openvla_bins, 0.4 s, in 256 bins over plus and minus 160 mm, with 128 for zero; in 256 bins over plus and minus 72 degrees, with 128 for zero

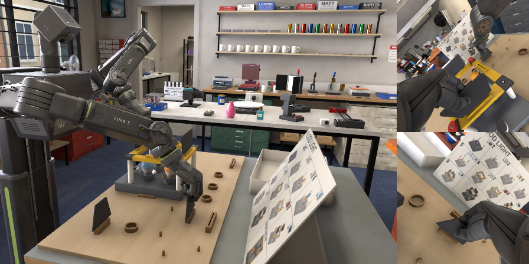R -21 186 847, -3 97 26, 97 9 -24, 1, tips 13 31 105, 21 44 106, 6 45 106, -8 34 56, -18 33 50. L -199 1 1046, 5 98 21, -93 -3 36, 0, tips 13 -32 104, 19 -44 105, 6 -43 105, -9 -36 47, -18 -35 43. Base. Camera 476, 3 -97 -26

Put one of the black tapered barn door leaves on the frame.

128 123 127 128 128 128 1 130 140 124 127 126 127 127 123 125 128 128 125 128 128 127 128 128 129 128 129 128 0 128 136 131 129 124 130 129 124 130 128 128 128 128 128 128 128 128 128
